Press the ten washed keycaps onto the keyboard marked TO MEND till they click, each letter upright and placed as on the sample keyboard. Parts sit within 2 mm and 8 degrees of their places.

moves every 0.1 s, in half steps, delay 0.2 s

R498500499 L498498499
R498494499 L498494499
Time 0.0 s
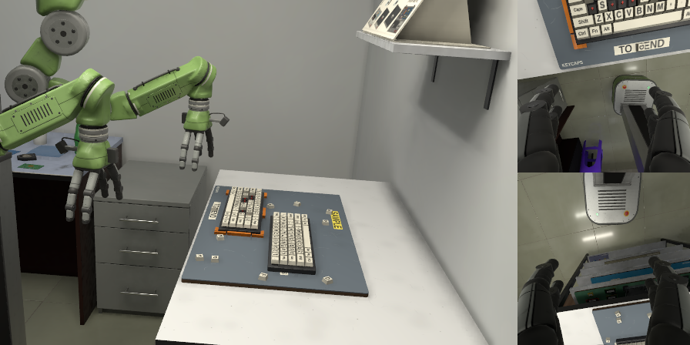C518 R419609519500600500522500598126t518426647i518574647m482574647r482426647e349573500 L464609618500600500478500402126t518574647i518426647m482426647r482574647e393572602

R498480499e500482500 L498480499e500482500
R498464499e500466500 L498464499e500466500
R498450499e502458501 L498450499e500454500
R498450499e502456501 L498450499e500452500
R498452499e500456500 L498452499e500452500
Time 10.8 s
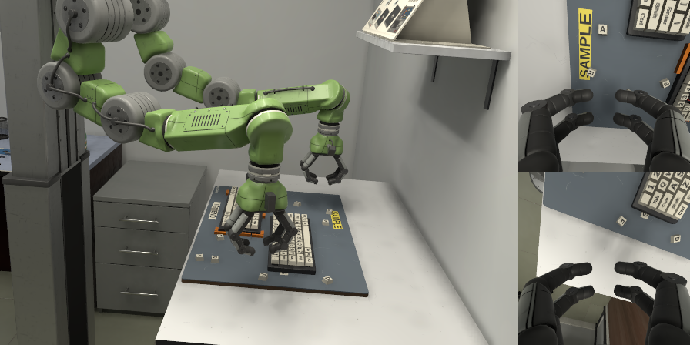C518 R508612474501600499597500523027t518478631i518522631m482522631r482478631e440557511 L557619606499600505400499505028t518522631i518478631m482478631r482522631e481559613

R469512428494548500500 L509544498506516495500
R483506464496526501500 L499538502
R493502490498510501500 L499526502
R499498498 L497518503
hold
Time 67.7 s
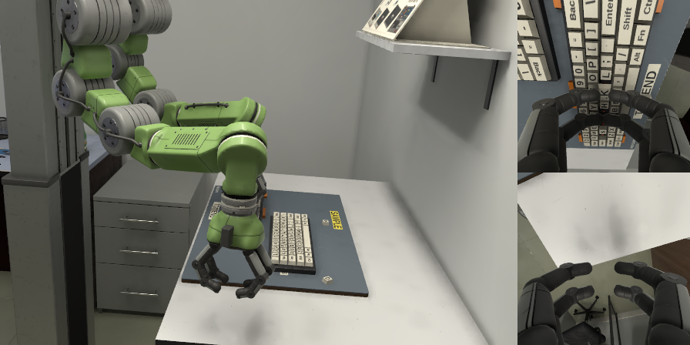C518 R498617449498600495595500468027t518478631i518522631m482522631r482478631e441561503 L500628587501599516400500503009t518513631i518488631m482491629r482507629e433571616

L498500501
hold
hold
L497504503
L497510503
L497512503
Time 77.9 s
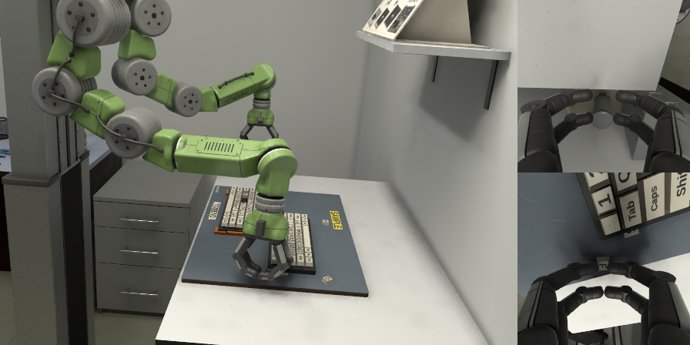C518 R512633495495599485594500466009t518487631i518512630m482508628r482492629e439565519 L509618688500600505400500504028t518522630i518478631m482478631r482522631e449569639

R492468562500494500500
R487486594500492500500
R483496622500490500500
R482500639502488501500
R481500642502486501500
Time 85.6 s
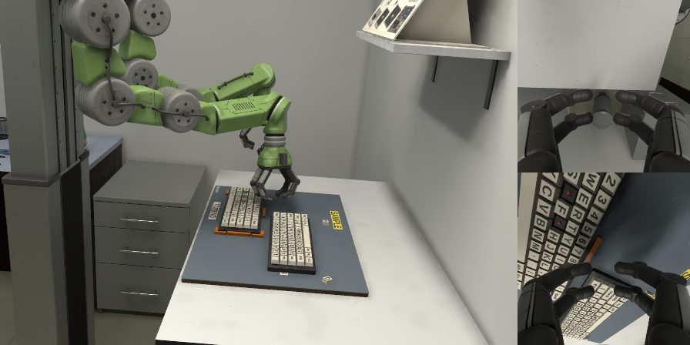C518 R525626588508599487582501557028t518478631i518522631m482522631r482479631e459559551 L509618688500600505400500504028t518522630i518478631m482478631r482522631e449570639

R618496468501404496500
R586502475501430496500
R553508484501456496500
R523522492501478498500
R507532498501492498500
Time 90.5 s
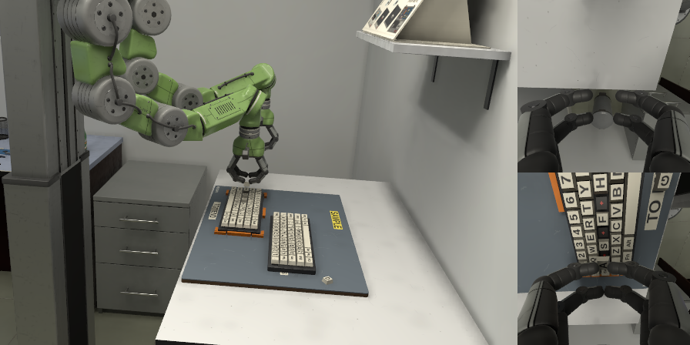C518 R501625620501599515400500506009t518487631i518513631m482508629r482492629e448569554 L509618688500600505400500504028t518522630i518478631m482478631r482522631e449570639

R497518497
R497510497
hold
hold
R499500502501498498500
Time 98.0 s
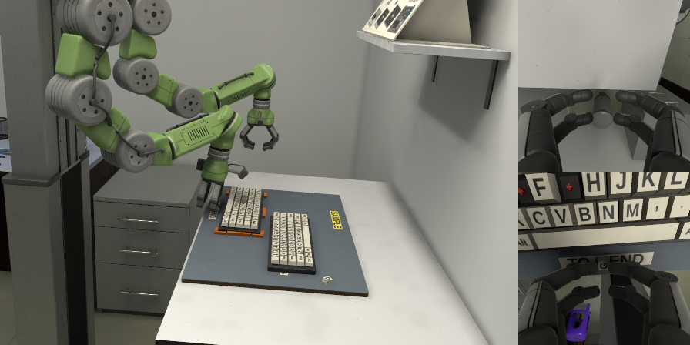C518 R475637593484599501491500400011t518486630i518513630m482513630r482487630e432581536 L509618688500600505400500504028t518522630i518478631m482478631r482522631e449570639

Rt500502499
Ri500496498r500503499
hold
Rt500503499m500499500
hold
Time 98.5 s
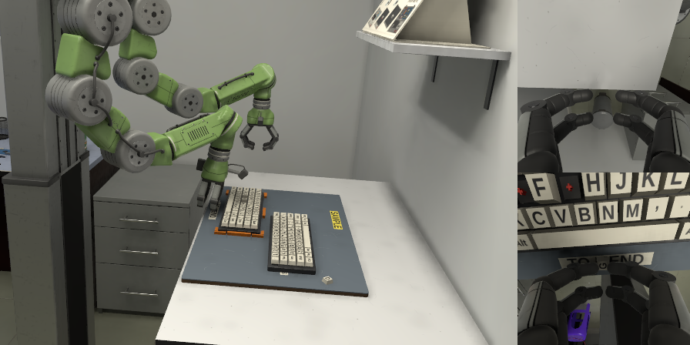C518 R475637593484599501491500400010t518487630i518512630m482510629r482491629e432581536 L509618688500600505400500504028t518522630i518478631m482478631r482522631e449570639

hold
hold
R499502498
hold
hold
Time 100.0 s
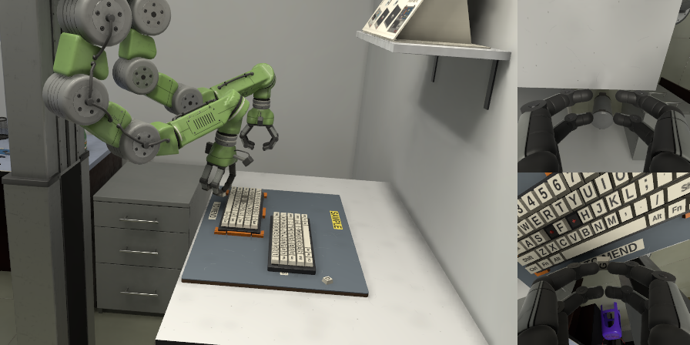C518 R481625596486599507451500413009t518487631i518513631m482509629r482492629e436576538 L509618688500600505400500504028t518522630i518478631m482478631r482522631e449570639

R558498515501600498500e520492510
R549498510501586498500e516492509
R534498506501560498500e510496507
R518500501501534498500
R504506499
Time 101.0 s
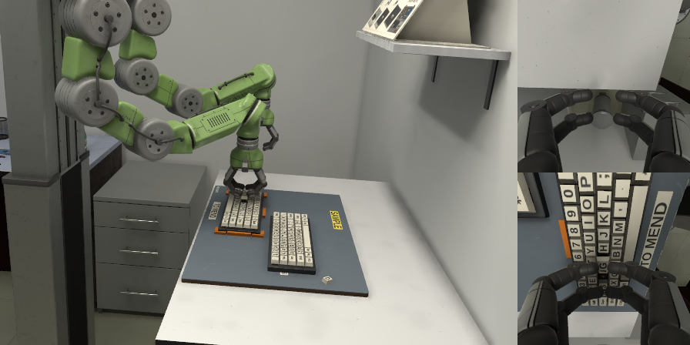C518 R500628602500599515400500500009t518487631i518513631m482509629r482492629e442574542 L509618688500600505400500504028t518522630i518478631m482478631r482522631e449570639

hold
R499498498
hold
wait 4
R498502499500506500500
R499508502500508500500
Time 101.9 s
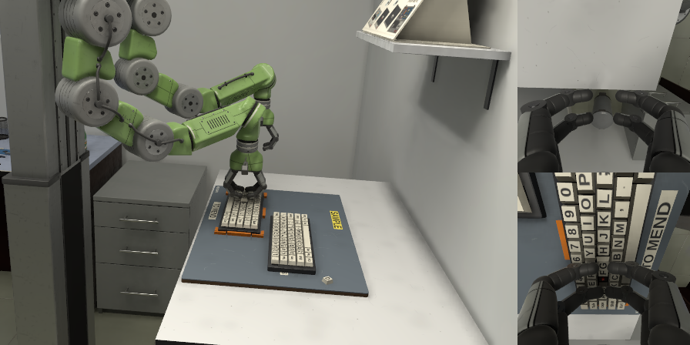C518 R500629602500599515400500500009t518487631i518513631m482509629r482492629e442575541 L509618688500600505400500504028t518522630i518478631m482478631r482522631e449570639

R499510502
R499510498500502500500
R497506497
R497502497
Rt500503499i500495498m500499500r500501500
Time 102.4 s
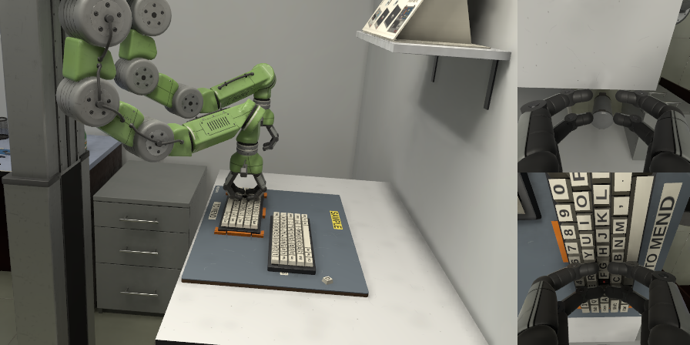C518 R500632602500599515400500504009t518487631i518513631m482509629r482492629e442575542 L509618688500600505400500504028t518522630i518478631m482478631r482522631e449570639

hold
Rt500502499i500496499
Rt500501500i500499500
R499498498t500499500i500501500m500501500r500499500
Rt500498500i500502500m500502500r500498500
Rt500497500i500503500m500503500r500497500
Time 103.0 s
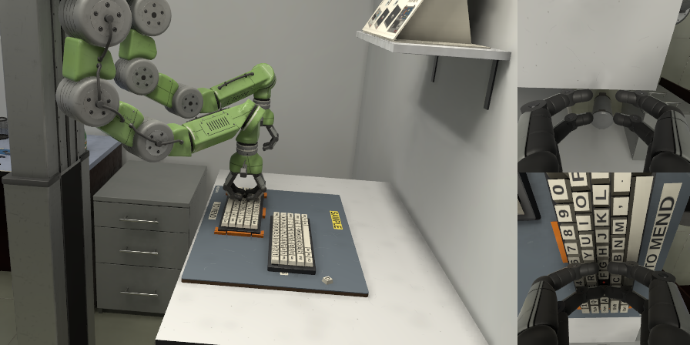C518 R500632602501599515400500504009t518487631i518513631m482508629r482493629e442575542 L509618688500600505400500504028t518522630i518478631m482478631r482522631e449570639

R498496499t500496500i500503500m500505501r500494501
R498492499m500505500r500495500
Rt500499500m500504501r500495501
hold
Rt500501500m500502501r500498501
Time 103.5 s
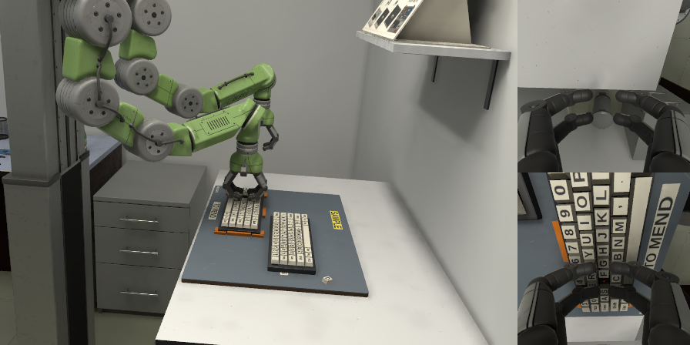C518 R500631602501599515400500504017t518483631i518516631m482513629r482487629e442575542 L509618688500600505400500504028t518522630i518478631m482478631r482522631e449570639

hold
Rt500504500i500497500m500498501r500502501
R498498501t500506500i500495500m500496501r500505500
R497496503i500495500m500495500
Rt500504500i500495500m500495500r500505500
Rt500503500i500495500m500495500r500505500
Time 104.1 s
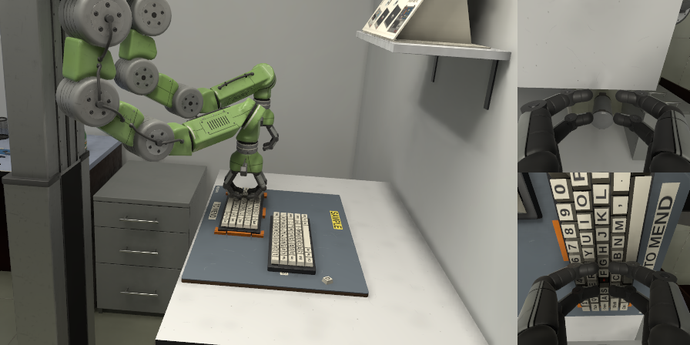C518 R500631603500599515400500504007t518489631i518512631m482512631r482488631e442575542 L509618688500600505400500504028t518522630i518478631m482478631r482522631e449570639

Rt500503500i500495500m500495500r500505500
R498500499t500504500i500495500m500495500r500505500
Rt500504500
Rt500501499i500496498m500496498r500503498
R499500498t500502498i500495497m500495497r500505497
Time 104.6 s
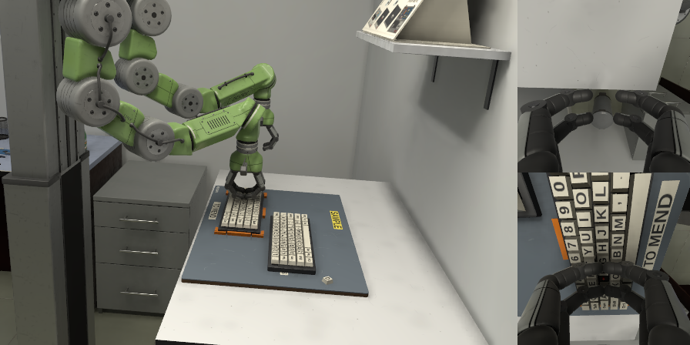C518 R500631603500599515400500504000t518493631i518506631m482507631r482493631e442575542 L509618688500600505400500504028t518522630i518478631m482478631r482522631e449570639

R499502498
R497512497
R495520496
R495528494t500504498i500493497m500492496r500508496
R493536494t500509496i500486493m500485491r500515491
R493536494t500513493i500480488m500479485r500521485
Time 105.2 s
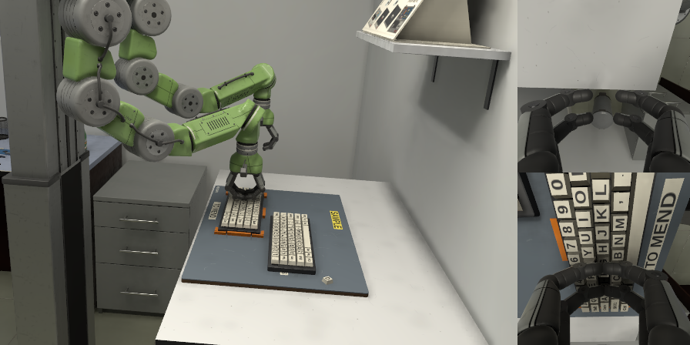C518 R500632603501599515400500504000t518494629i518505629m482506631r482494631e442575542 L509618688500600505400500504028t518522630i518478631m482478631r482522631e449570639

Rt500512494
Ri500481490r500520485
hold
R494528492t500511495m500481486r500519486
R494516492t500505498i500489495m500488491r500511491
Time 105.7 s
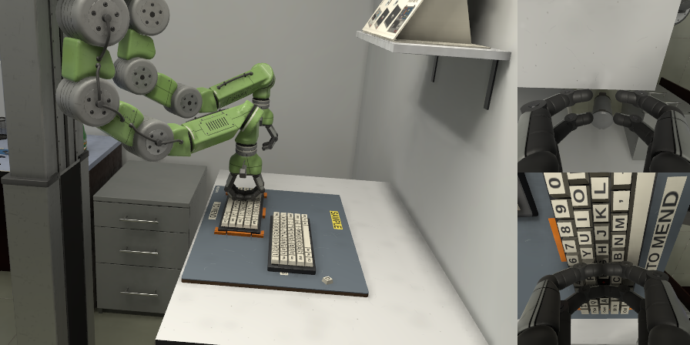C518 R500633603502599514400501504000t518495627i518505627m482505631r482495630e443575543 L509618688500600505400500504028t518522630i518478631m482478631r482522631e449570639

R496498493504500501500t500493503i500505501m500504497r500495498
R500476485504506501500t500485503i500516503m500515500r500484500
R507456475504514501500t500485503i500517503m500516501r500484501
R524462447502536501500
R544480415501560498500
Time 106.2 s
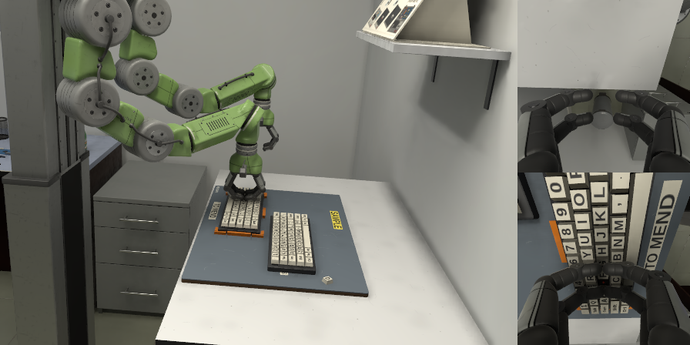C518 R500631602501599515400500506006t518487629i518510628m482510629r482490629e442575542 L510618688500600505400499504028t518522630i518478631m482478631r482522631e449570639

R562492387500580500500
R571498371500592500500
R574500361500598500500
R573500359498598499500
R571498358498598499500
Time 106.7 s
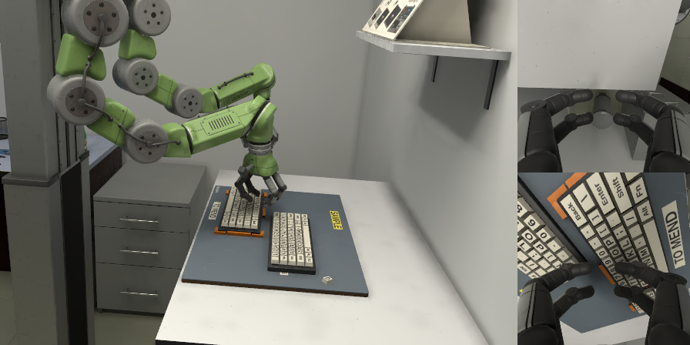C518 R514625578509599513420499560028t518478631i518522631m482522631r482478630e441574534 L509618688500600505400500504028t518522630i518478631m482478631r482522631e449570639

R567500357498598499500
R566498355499598498500
R564498354499598498500
R562498353498598499500e560486472 Le502498501
R559500357498598499500
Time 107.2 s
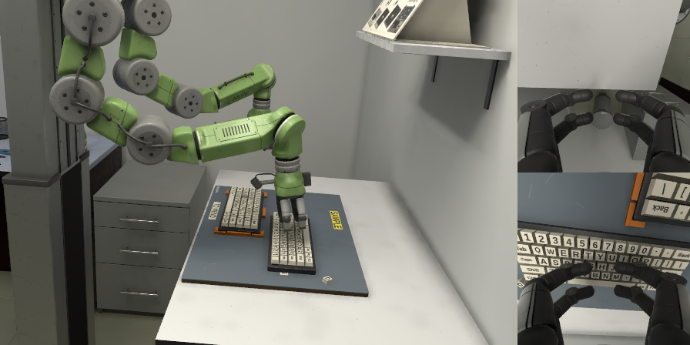C518 R533626540515599501498499600028t518478631i518522631m482522631r482478630e447572527 L509618688500600505400500504028t518522630i518478631m482478631r482522631e449570639

R554498364498594499500
R549498377498586499500
R533502410496562499500
R520510445496538499500
R507522475499518498500
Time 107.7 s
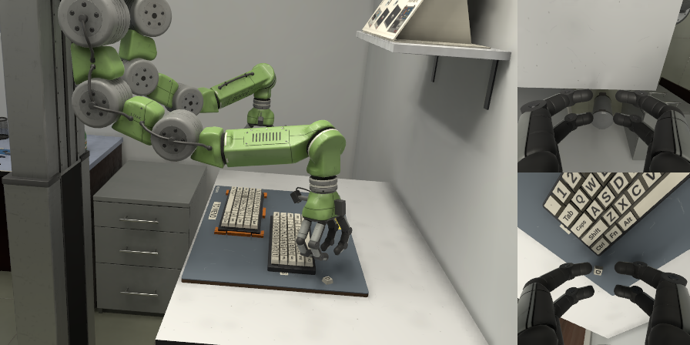C518 R548626503510599490575500566028t518478631i518522631m482522631r482478630e465565517 L509618688500600505400500504028t518522630i518478631m482478631r482522631e449570639

R502530492499506498500
R498532499
R499524502
R498514501500500500500
R498504499
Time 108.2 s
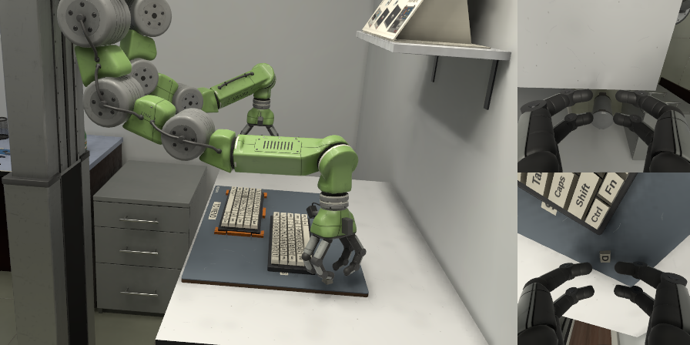C518 R551632496508599487586500551028t518478631i518522631m482522631r482478630e469564515 L509618688500600505400500504028t518522630i518478631m482478631r482522631e449570639

hold
R498498499
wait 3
R498500501
hold
hold
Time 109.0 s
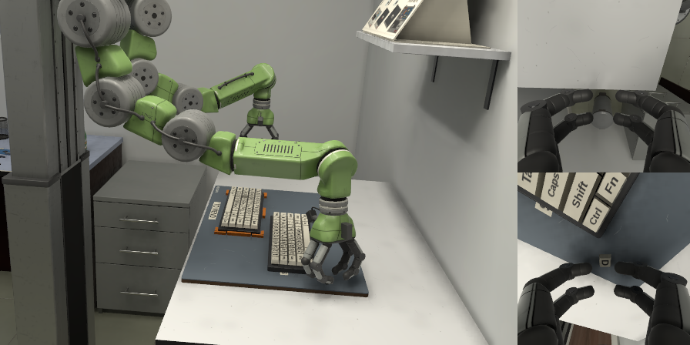C518 R551634496508599487586500551028t518478631i518522631m482522631r482478630e469565515 L509618688500600505400500504028t518522630i518478631m482478631r482522631e449570639

hold
R500506500t500507500i500494500m500494500r500505500
R502512501t500512500i500489500m500489500r500511500
R502510501t500502499i500498499m500498499r500502499
Rt500501498i500497498m500497498r500503498
R498500499t500501500i500496500m500496500r500504500
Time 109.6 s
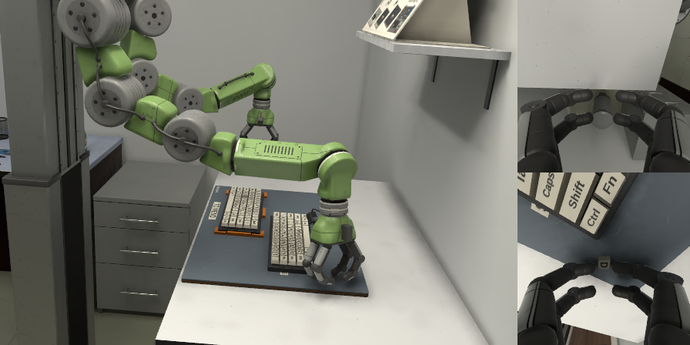C518 R551636496508599487586500551016t518484631i518517631m482517631r482483630e470565515 L509618688500600505400500504028t518522630i518478631m482478631r482522631e449570639

Rt500502501i500496501m500496501r500504501
Rt500503501i500496501m500496501r500503501
Rt500500499i500499499m500499499
Rt500502499i500497498m500497498r500502499
hold
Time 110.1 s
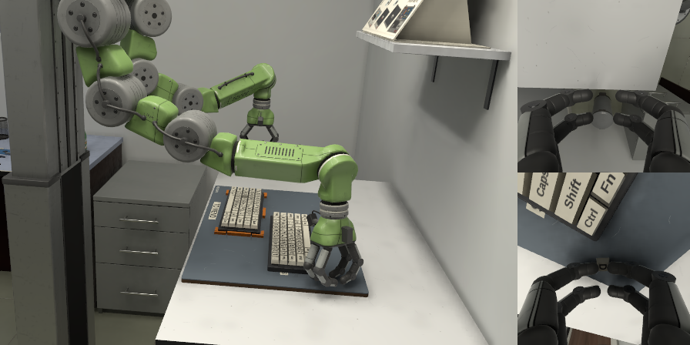C518 R551637496508599487586500551010t518487631i518512631m482512631r482488630e470565515 L509618688500600505400500504028t518522630i518478631m482478631r482522631e449570639

Rt500503499i500496498r500503498
Rm500498500r500502499
Rm500499500
hold
R499496498
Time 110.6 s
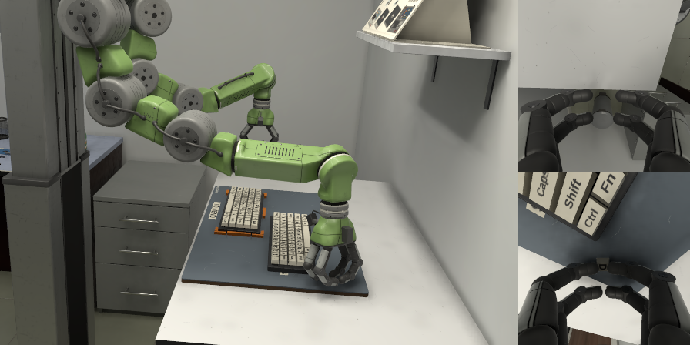C518 R551637496508599487586500551010t518487631i518512630m482509629r482491629e470565515 L509618688500600505400500504028t518522630i518478631m482478631r482522631e449570639

R499484498
R498468499
R494452505
R490446514500502500500
R478456539500506500500
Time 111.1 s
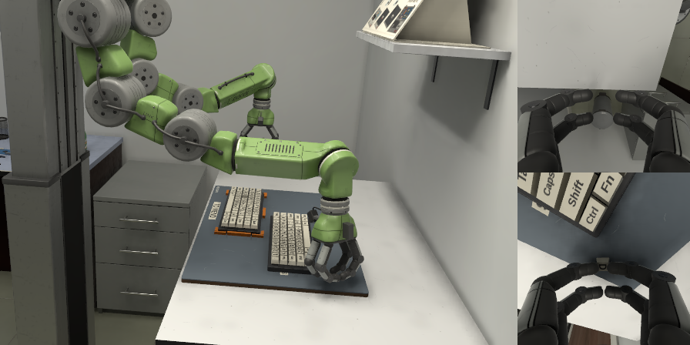C518 R551633496508599486586500551010t518487631i518512630m482508629r482491629e470564515 L509618688500600505400500504028t518522630i518478631m482478631r482522631e449570639

R465476571500512500500
R450490600500516500500
R442498621502518501500
R438500628502520501500e456510543
R435500629501520502500e461508541
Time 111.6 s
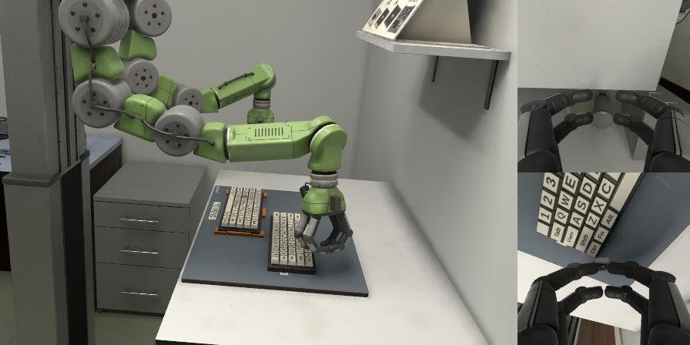C518 R545624510508599486590499544010t518487631i518512630m482508629r482491629e462564521 L509618688500600505400500504028t518522630i518478631m482478631r482522631e449570639

R435502629501520502500
R437502631502520501500
R437502631502522501500
R435500631501522502500
R435500631501520502500
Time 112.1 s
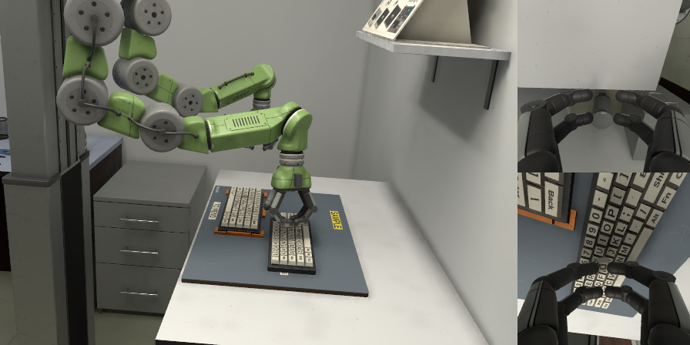C518 R528624545505599485596499528009t518487631i518512630m482508629r482491629e451565532 L509618688500600505400500504028t518522630i518478631m482478631r482522631e449570639

R435500629502520501500
R435500631502520501500
R438500628502520501500
R443500617502518501500
R449500602502516501500
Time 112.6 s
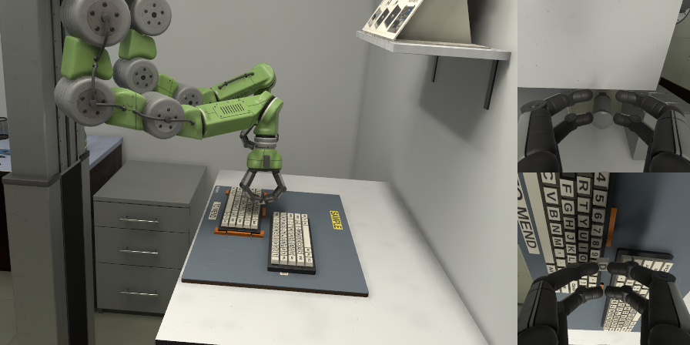C518 R511624580502599484600499509009t518487631i518512630m482508629r482491629e448561544 L509618688500600505400500504028t518522630i518478631m482478631r482522631e449570639

R466500567504512501500
R480502534
R491510510502502501500
R496518501
R499520498
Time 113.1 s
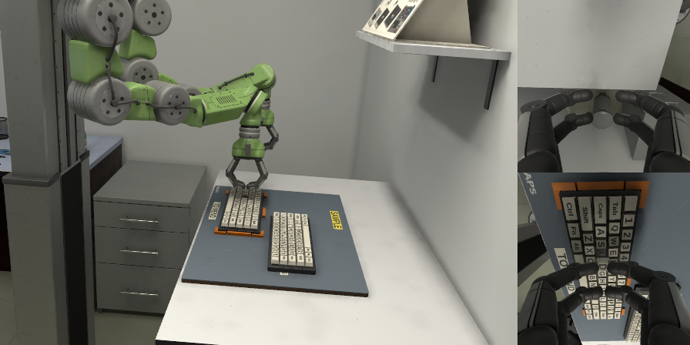C518 R501625602500599484600500497009t518487631i518512630m482508629r482491629e449556555 L509618688500600505400500504028t518522630i518478631m482478631r482522631e449570639

R501516498
R499510498e502512501 Le501498502
R498502499
hold
hold
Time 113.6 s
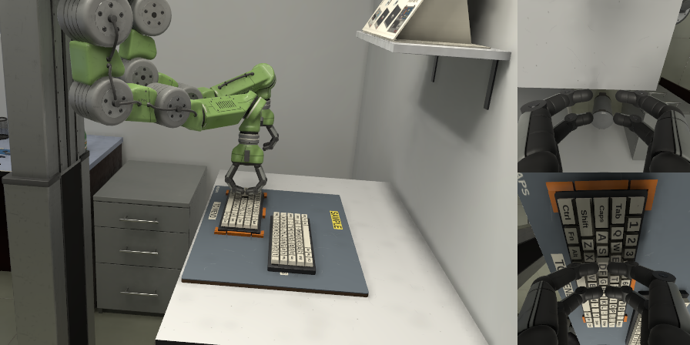C518 R501629603500599484600500497009t518487631i518512630m482508629r482491629e449559555 L509618688500600505400500504028t518522630i518478631m482478631r482522631e449569639

hold
hold
R499500498
R499500496
hold
R497498497
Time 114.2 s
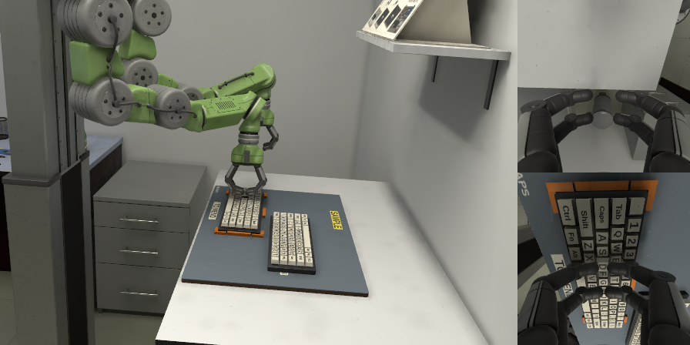C518 R501629603500599484600500497009t518487631i518512630m482508629r482491629e449559555 L509618688500600505400500504028t518522630i518478631m482478631r482522631e449569639

hold
Rt500503498i500497499
R499502498500498500500
R499508498500496500500
R497510497500496500500
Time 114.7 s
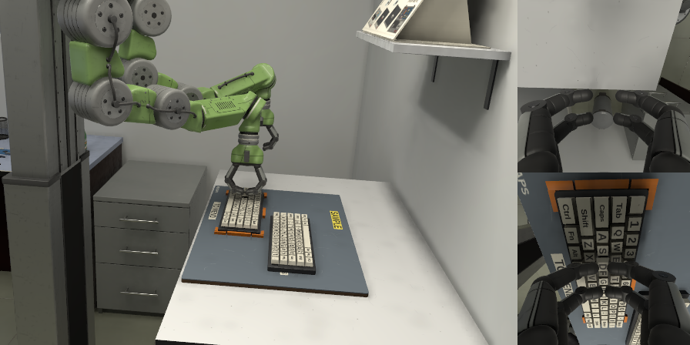C518 R500629602500599484600500497009t518487630i518513631m482508629r482491629e449559555 L509618688500600505400500504028t518522630i518478631m482478631r482522631e449569639

R497510497
hold
R498502499
Rt500503499i500495498m500499500r500501500
hold
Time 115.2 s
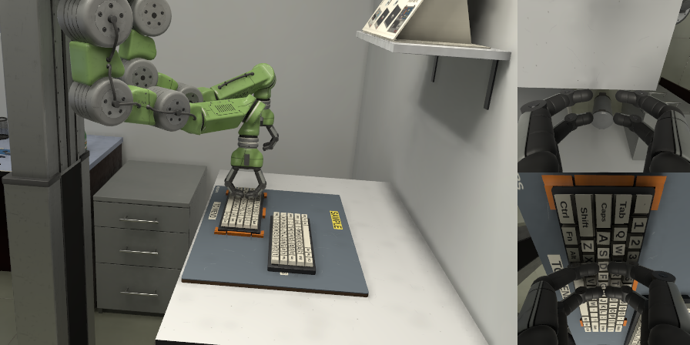C518 R500632602500599484600500499009t518487630i518512631m482508629r482491629e449560555 L509618688500600505400500504028t518522630i518478631m482478631r482522631e449569639

hold
Rt500501499i500498499
R499498498t500500499i500500499m500501500r500499500
Rt500499500i500501500m500502500r500498500
Rt500498500i500502500m500503500r500497500
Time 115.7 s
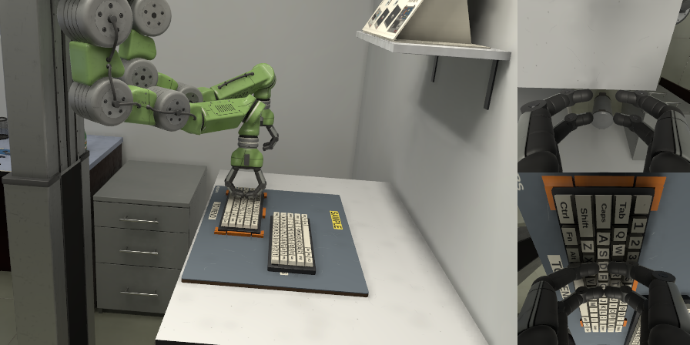C518 R500632602500599484600500499009t518487630i518512631m482508629r482492629e449560555 L509618688500600505400500504028t518522630i518478631m482478631r482522631e449569639

R497494497t500496500i500504500m500506500r500495500
R497492497t500497500i500503500m500506501r500495501
Rr500495501
Rm500503501r500497501
Rr500498501
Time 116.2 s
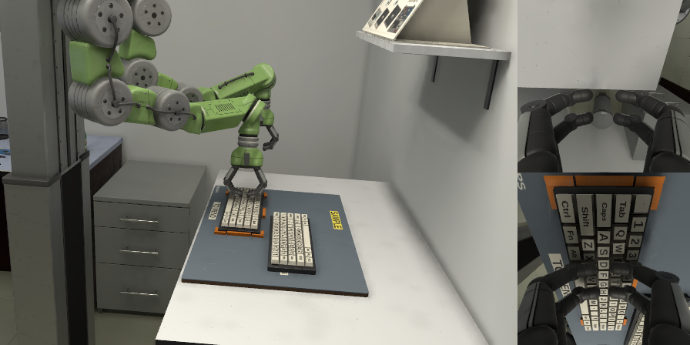C518 R500631602500599484600500499016t518484630i518516631m482514629r482486629e449560555 L509618688500600505400500504028t518522630i518478631m482478631r482522631e449569639

Rr500499501
Rt500504501i500497500m500498501r500502501
R500496494t500505501i500495500m500496501r500504501
R499496489t500505500i500495500m500495500r500505500
R499498489t500504500i500495500m500495500r500505500
Rt500504500i500495500m500495500r500505500
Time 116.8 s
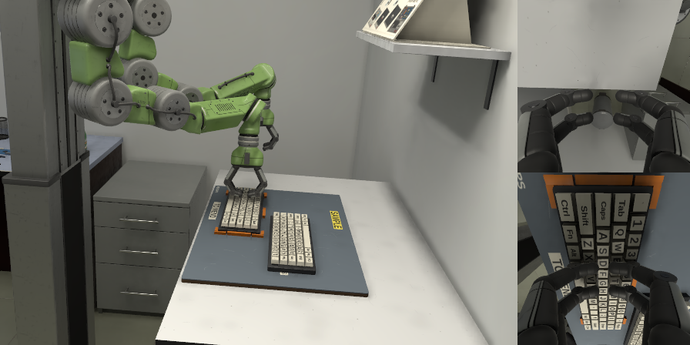C518 R501630602500599484600500499009t518487631i518513631m482513631r482487631e449560555 L509618688500600505400500504028t518522630i518478631m482478631r482522631e449569639

Ri500495500m500495500r500505500
Rt500504500i500495500m500495500r500505500
R498500499t500504500i500496500m500496500r500504500
Rt500501498i500497498m500497498r500503498
Rt500502498i500495497m500495497r500505497
